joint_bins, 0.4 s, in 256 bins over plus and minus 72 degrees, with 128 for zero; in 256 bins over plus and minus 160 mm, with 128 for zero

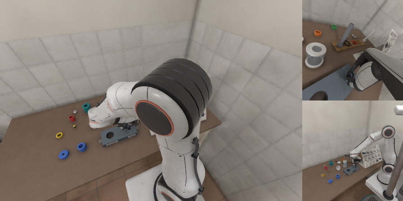R joints -31 7 132 -66 64 108, 474 90 66, 1 0 -100, 49 -87 1, 12, tips 22 43 176, 22 90 178, 9 62 97, -14 59 86, -31 57 78. Torso joints 519. Base. Camera 15 125 737, 64 -28 -71, -40 -92 0

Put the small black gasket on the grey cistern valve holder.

129 129 129 127 125 131 16 128 128 128 128 128 128 128 128 128 128 128 128 128 128 128 128 128 128 128
